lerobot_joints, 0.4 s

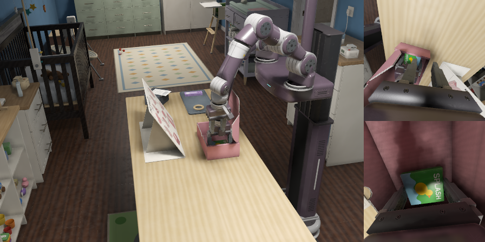R joints -43 76 4 67 0 34 -45, 418 148 24, -1 -1 -100, -100 3 1, 89. L joints 18 47 -2 102 18 38 -118, 468 278 192, -1 -21 -98, 100 7 -2, 38. Torso joints 846. Base. Camera 845 1610 961, -15 -87 -47, -98 19 -4
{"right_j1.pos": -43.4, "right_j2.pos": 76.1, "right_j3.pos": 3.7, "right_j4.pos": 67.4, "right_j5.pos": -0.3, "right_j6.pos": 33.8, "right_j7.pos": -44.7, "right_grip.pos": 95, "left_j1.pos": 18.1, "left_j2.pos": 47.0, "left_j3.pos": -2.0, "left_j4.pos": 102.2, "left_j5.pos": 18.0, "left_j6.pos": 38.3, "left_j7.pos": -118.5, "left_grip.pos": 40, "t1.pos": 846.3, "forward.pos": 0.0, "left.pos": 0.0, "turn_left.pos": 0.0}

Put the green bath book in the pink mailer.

{"right_j1.pos": -43.3, "right_j2.pos": 77.5, "right_j3.pos": 4.0, "right_j4.pos": 66.3, "right_j5.pos": -0.2, "right_j6.pos": 32.6, "right_j7.pos": -45.0, "right_grip.pos": 100, "left_j1.pos": 18.1, "left_j2.pos": 47.2, "left_j3.pos": -2.0, "left_j4.pos": 101.9, "left_j5.pos": 18.0, "left_j6.pos": 38.4, "left_j7.pos": -118.4, "left_grip.pos": 40, "t1.pos": 846.3, "forward.pos": 0.0, "left.pos": 0.1, "turn_left.pos": 0.0}
